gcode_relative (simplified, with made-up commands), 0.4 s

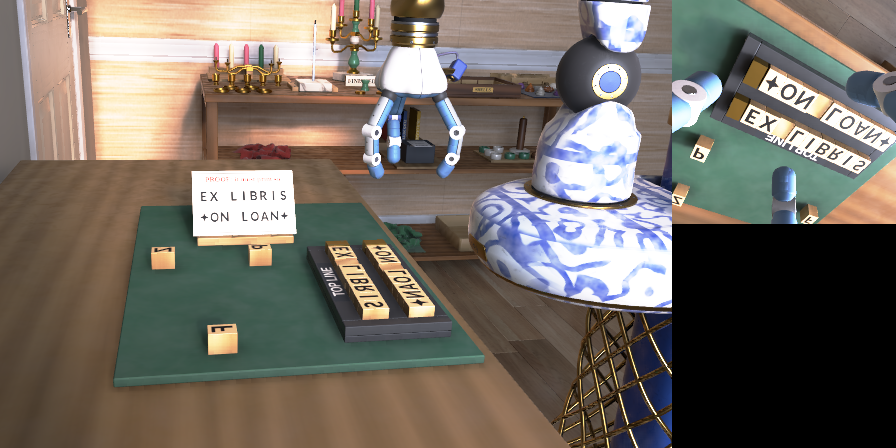R 345 44 160, 0 0 -100, -1 100 0, 84, tips 0 -50 147, 43 25 147, -43 25 147. Base. Camera 624 927 377, -20 -93 -32, -98 20 5

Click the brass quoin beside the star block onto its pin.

M2
